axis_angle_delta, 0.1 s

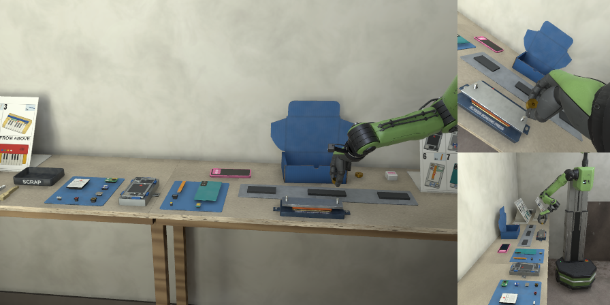R 299 -481 116, 6 -14 -99, -7 -99 14, 20, tips 16 30 124, 24 65 125, 6 66 125, -10 42 56. Base. Camera 715 815 675, -6 -94 -34, -100 6 0

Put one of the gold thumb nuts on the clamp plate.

position: 5.2 -1.1 1.1; rotation: 0.62 0.77 0.11 2.1; gripper: 0.6; thumb: 0.0 2.1 -0.7; index: -0.2 -0.9 -0.3; middle: 0.0 -1.3 -0.5; ring: 0.0 0.1 0.0
base: 0.0 0.0 0.0
